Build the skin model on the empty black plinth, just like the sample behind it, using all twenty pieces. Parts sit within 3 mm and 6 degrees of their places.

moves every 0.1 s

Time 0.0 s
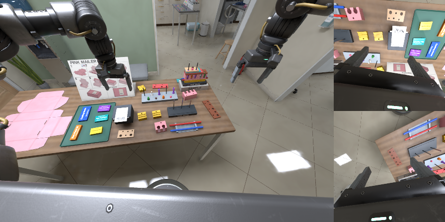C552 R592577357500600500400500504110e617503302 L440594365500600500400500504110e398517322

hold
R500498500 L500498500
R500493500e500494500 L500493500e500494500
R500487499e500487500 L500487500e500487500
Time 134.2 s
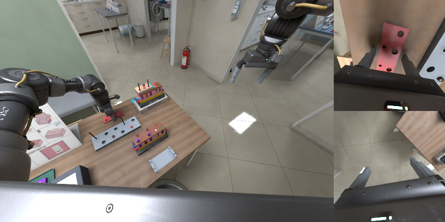C552 R592577357500600500400500504110e617503302 L406662370500600500552500415072e389556323

hold
hold
hold
hold
hold
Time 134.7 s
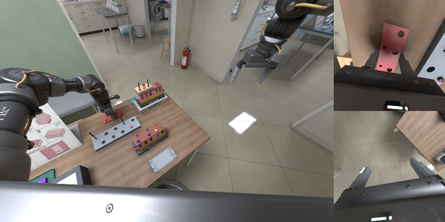C552 R592577357500600500400500504110e617503302 L406662370500600500552500415053e389556323

hold
L500495500
L500490499
L503482498
L507474495
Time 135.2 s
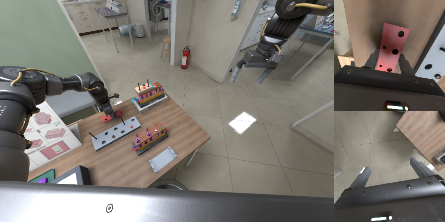C552 R592577357500600500400500504110e617503302 L406658369500600500552500415053e388553322

L514465490
L520459485
L526457482500499500500
L530459479
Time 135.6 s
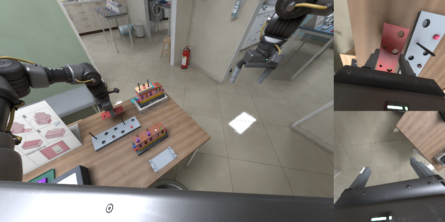C552 R592577357500600500400500504110e617503302 L414642364500600501552501415053e384543320

L534464476499499500500
L537471473
L541480470499499500500e511485505
L544486468499498500500
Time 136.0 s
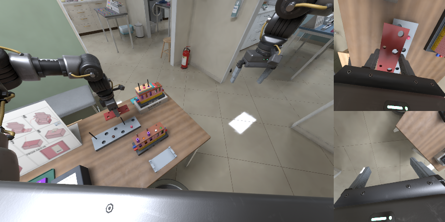C552 R592577357500600500400500504110e617503302 L429630353500600500554501416053e385535320

L546490467
L547492467499499500500
L547493467499499499500
L548493466499498499500
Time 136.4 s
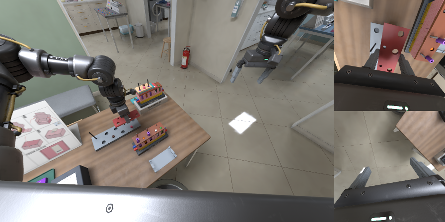C552 R592577357500600500400500504110e617503302 L448626340500600500555500417053e395533325

L547494466e541487515
L546496467500499500500e549481514
L540499471
L533502476499499500500
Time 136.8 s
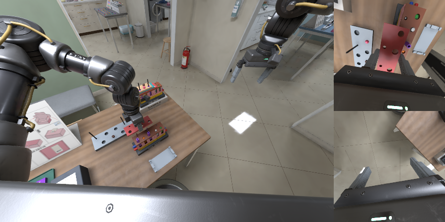C552 R592576357500600500400500504110e617503302 L466624327499600500557501418053e412528331

L522504484
L512505490
L505504495
L502503499
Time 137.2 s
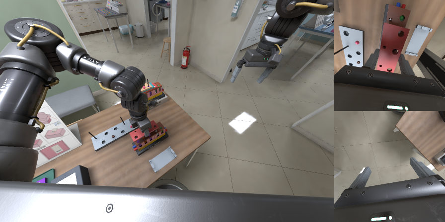C552 R592576357500600500400500504110e617503302 L473626321500600499557500418053e420529333

hold
hold
hold
hold
L499501500
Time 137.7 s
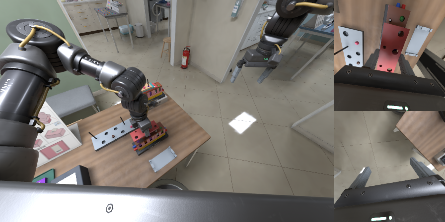C552 R592576357500600500400500504110e617503302 L473626322500600499557500418053e420530333

L500503499
L500506499
L500508500
L500509500
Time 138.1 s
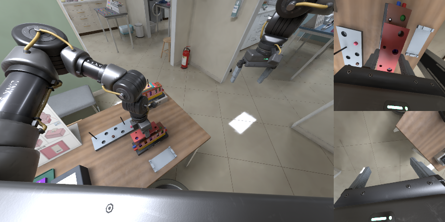C552 R592576357500600500400500504110e617503302 L473629322500600499557500418053e420532333

L500510500
L500512500
L500513500
L500511500
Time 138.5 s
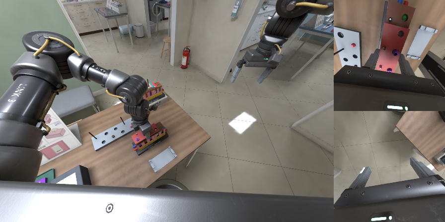C552 R592576357500600500400500504110e617503302 L473634322500600499557500418053e421536334

L500506500
L500503500
hold
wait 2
L500500500500500500515
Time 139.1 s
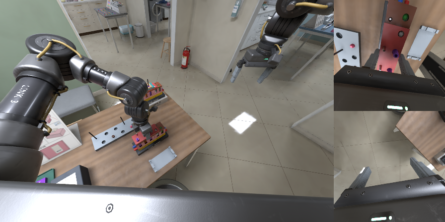C552 R592576357500600500400500504110e617503302 L473635322500600500557500418053e421538334

hold
hold
hold
hold
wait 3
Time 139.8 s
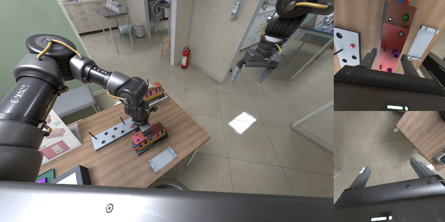C552 R592576357500600500400500504110e617503302 L473635322500600500557500418068e421538334

L500496499
L499491500
L499483502
L497479505501500499500e492481496
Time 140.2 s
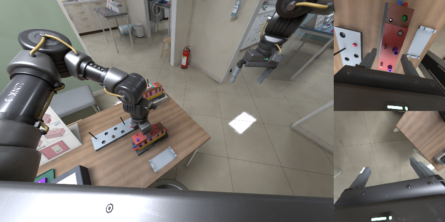C552 R592576357500600500400500504110e617503302 L473630322500600500557500418068e420535334

L492478513502499497500e481481493
L487482523503499495497e470486490
L481490536505500493500
L477498545506500491500
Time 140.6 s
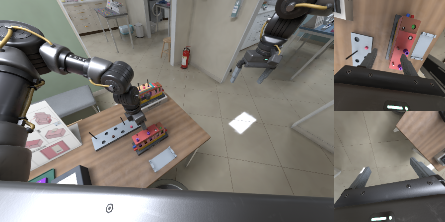C552 R592577357500600500400500504110e617503303 L467625334508600505558500418065e409530330

L474505549507499490500
L474509549507499490496
L473513550508499490500
L474515550508499490500e468520484
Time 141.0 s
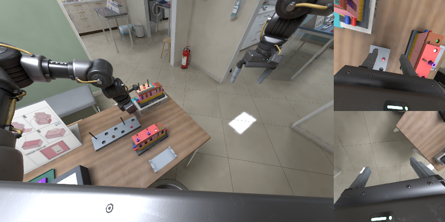C552 R592577357500600500400500504110e617503302 L456629355522596515559499419061e390537323

L474516549508499490500
L474516549508499490500
L473516550508499490500
L474516550508499490497
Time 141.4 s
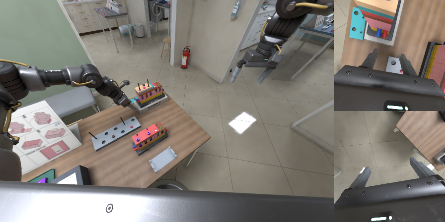C552 R592577357500600500400500504110e617503302 L445635375535590525560499420061e381546318

L473517550508499490500
L474517549508499490500
L476517546508499491500
L479518542507499491500
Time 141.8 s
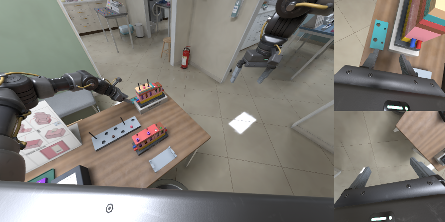C552 R592577357500600500400500504110e617503302 L434642395546582535560500420058e381556317

L485521533506499493500
L490523522504500495500
L496521511
L499516504
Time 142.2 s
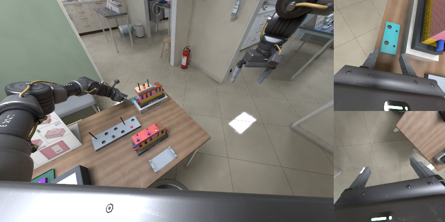C552 R592577357500600500400500504110e617503302 L430651403551577538560499420058e387566320

L501510501501499500500
L501505500
hold
hold
hold
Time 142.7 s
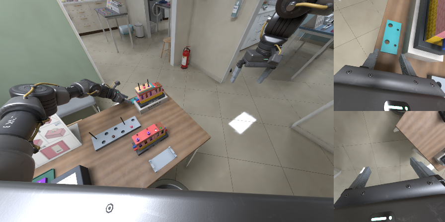C552 R592577357500600500400500504110e617503302 L430653404551577539561500421058e388568320

L502503501
L504506502
L507509504
L507511506
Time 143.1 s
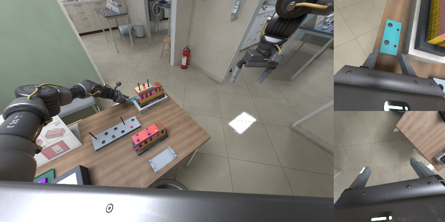C552 R592577357500600500400500504110e617503302 L431655405551577539561500421058e390570321

L507512506
L507511505
L506508503
L503505502
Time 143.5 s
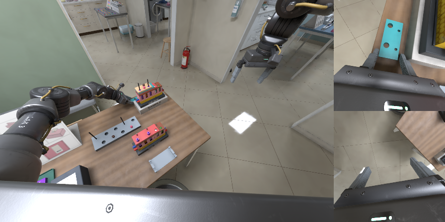C552 R592577357500600500400500504110e617503302 L434659407551577539561500421058e396574323

L501503501
hold
hold
L500500500500500500485
hold
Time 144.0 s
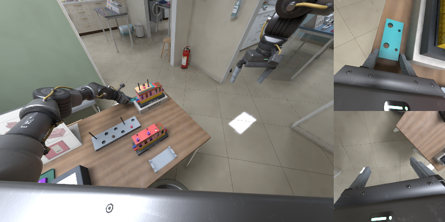C552 R592577357500600500400500504110e617503302 L434661407551577539561500421058e397575323

hold
hold
hold
hold
L496500497
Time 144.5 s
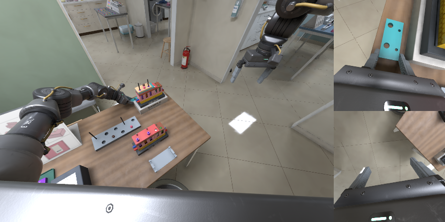C552 R592577357500600500400500504110e617503302 L434661407551577539561500421053e397575323

L492500494
L485500489
L479499485
L474499480
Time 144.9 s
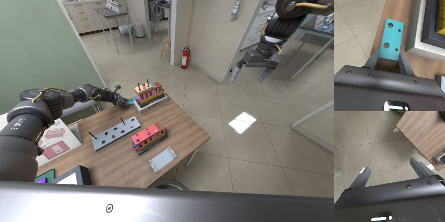C552 R592577357500600500400500504110e617503302 L428660403551577539561500421053e390573320

L473499478
L472500477
L472500476
L475500477
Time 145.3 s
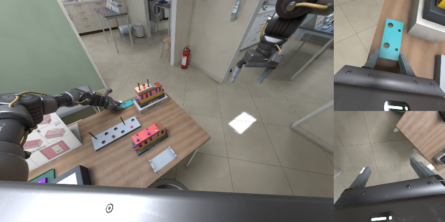C552 R592577357500600500400500504110e617503302 L415660392551577539561500421053e378571312

L480500478
L488500479
L495500481
L500500486
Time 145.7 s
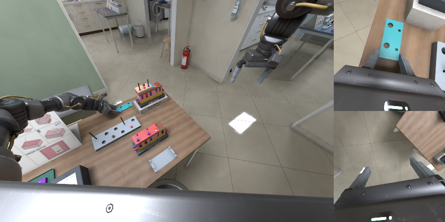C552 R592577357500600500400500504110e617503302 L411661384551577539561500421053e370569305

L501500490
hold
L500500498500500500515
hold
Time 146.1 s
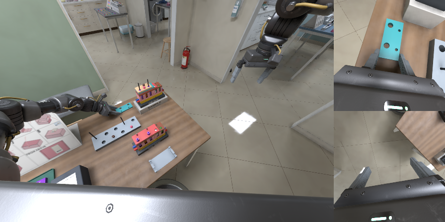C552 R592577357500600500400500504110e617503302 L411661382551577539561500421053e368569303

hold
hold
L500500500
hold
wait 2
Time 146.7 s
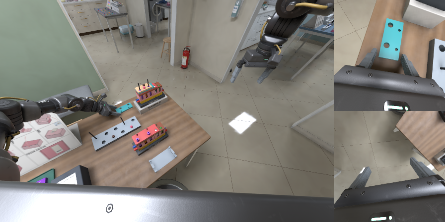C552 R592577357500600500400500504110e617503302 L411661382551577539561500421068e368569303

L501496500e500494502
L501492500
L501487501498500503500
L502485502494500507503
